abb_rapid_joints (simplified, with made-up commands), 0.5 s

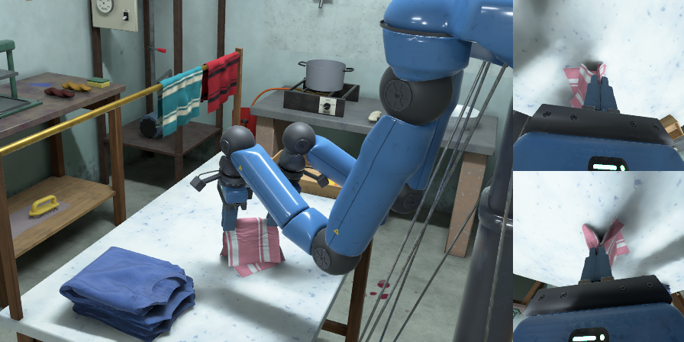R joints -35 1 124 -7 -114 -7, 393 -28 107, 22 1 -98, -61 78 -13, 3. L joints -22 12 110 4 -113 -117, 480 42 107, 12 -12 -99, 62 -77 17, 5. Torso joints 670. Base. Camera -21 1133 759, 34 -85 -39, -92 -39 5
T_ROB_R: MoveAbsJ [-34.9,0.7,124.4,-7.1,-114.0,-7.3], v10, fine, tool0;
T_ROB_R: g_MoveTo 3.0;
T_ROB_L: MoveAbsJ [-21.6,12.2,110.3,3.9,-113.3,-117.4], v10, fine, tool0;
T_ROB_L: g_MoveTo 5.4;
Set_torso [670.5];
Set_base [0.0,0.0,0.0];

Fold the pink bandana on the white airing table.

T_ROB_R: MoveAbsJ [-38.1,8.2,118.2,-6.0,-114.0,-1.0], v150, fine, tool0;
T_ROB_R: g_MoveTo 0.0;
T_ROB_L: MoveAbsJ [-16.0,13.4,111.3,1.2,-113.3,-127.2], v150, fine, tool0;
T_ROB_L: g_MoveTo 0.4;
